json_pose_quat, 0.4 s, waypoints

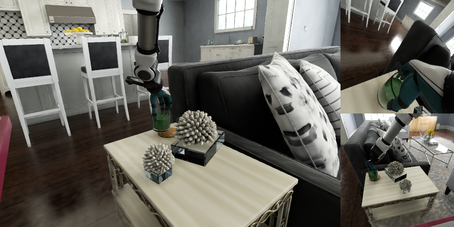R 850 300 97, -1 0 -100, 84 55 -1, 70, tips 15 5 125, 21 89 125, 4 92 125, -12 88 122. Camera 439 -381 373, 53 78 -33, 81 -58 -5
{"arm": {"position": [0.850, 0.300, 0.097], "rotation": [0.002, -0.474, -0.880, 0.002], "gripper": 0.070, "thumb": [0.015, 0.005, 0.125], "index": [0.021, 0.089, 0.125], "middle": [0.004, 0.092, 0.125], "ring": [-0.012, 0.088, 0.122]}}

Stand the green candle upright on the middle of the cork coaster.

{"arm": {"position": [0.885, 0.292, 0.076], "rotation": [-0.001, -0.476, -0.879, 0.000], "gripper": 0.056, "thumb": [0.016, 0.041, 0.119], "index": [0.020, 0.067, 0.124], "middle": [0.004, 0.082, 0.124], "ring": [-0.012, 0.085, 0.122]}}
